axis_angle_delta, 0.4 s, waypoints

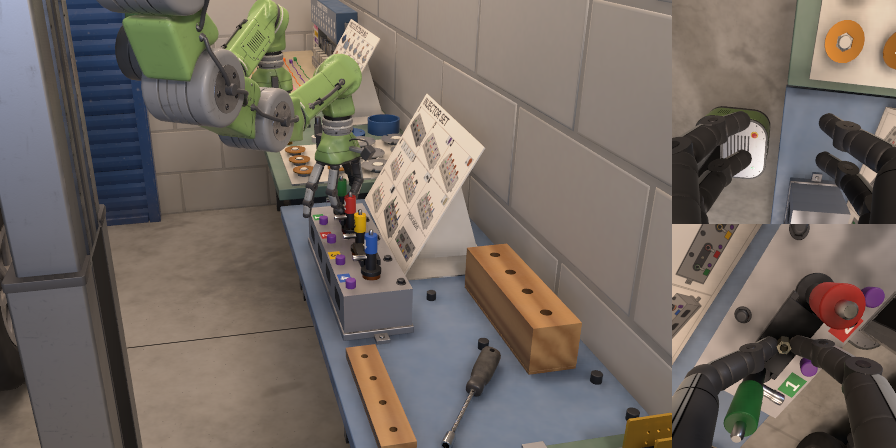R 374 236 129, 0 0 -100, -79 -61 0, 8, tips 18 -11 147, 18 12 147, -18 73 147, -18 -74 147. L 280 543 198, 0 0 -100, 100 9 0, 55, tips 18 36 147, 18 -36 146, -18 -36 147, -18 37 146. Base. Camera 131 -1096 682, 16 90 -41, 98 -18 -2

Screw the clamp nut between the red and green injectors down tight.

right position: 1.4 0.2 -0.1; rotation: -0.01 0.00 -1.00 48.3; gripper: 0.0; thumb: 0.2 0.8 -0.4; index: 0.0 -1.2 -0.4; middle: 0.0 0.0 0.0; ring: 0.0 0.0 0.0
left position: 0.1 0.0 0.0; gripper: 5.5; thumb: 0.0 0.0 -0.1; index: 0.0 0.0 0.0; middle: 0.0 0.0 0.0; ring: 0.0 0.0 0.0
base: 0.0 0.0 0.0
